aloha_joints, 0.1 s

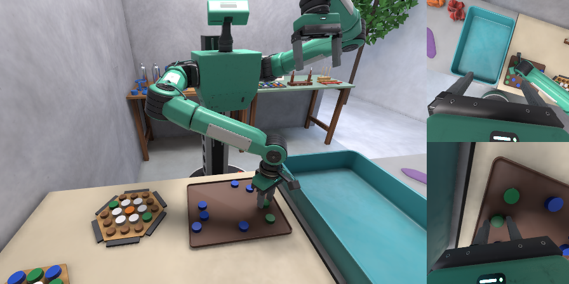R joints 91 19 -107 76 -84 74 35, 675 -81 806, -1 0 -100, 35 -94 0, 38. L joints 117 22 -81 87 93 -102 63, 621 60 1230, 39 1 -92, -4 -100 -3, 110. Torso joints 559. Base. Camera 1081 -391 1313, -83 26 -50, 30 95 -1
[2.039, 0.379, -1.406, 1.513, 1.620, -1.773, 1.100, 1.00, 1.587, 0.333, -1.873, 1.318, -1.474, 1.289, 0.614, 0.35, 0.559, 0.000, 0.000, 0.000]

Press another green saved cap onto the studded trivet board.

[2.040, 0.379, -1.406, 1.513, 1.620, -1.773, 1.100, 1.00, 1.588, 0.332, -1.876, 1.322, -1.481, 1.286, 0.621, 0.00, 0.559, 0.000, 0.000, 0.000]
